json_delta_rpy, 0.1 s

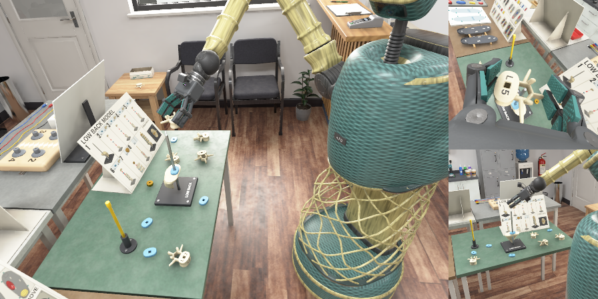R 762 -218 361, 76 29 -58, 35 -94 -1, 80. Base. Camera 885 669 860, -26 -76 -60, -92 38 -8

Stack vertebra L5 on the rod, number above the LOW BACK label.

{"arm": {"position": {"x": 1.1, "y": -8.5, "z": 1.3}, "rotation": {"roll": 0.1, "pitch": 0.0, "yaw": 4.1}, "grip": 0.61}}
